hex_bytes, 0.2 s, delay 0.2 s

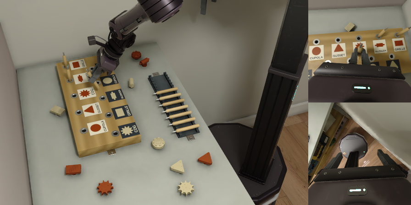R 235 799 1444, 0 100 0, 48 0 88, 110. L -223 880 1056, -58 81 -9, -15 0 99, 11. Base. Camera 1788, 0 69 72, 100 0 0

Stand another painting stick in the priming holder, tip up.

8008008008008008000008E27E88FD7DB97E832FEF800800800
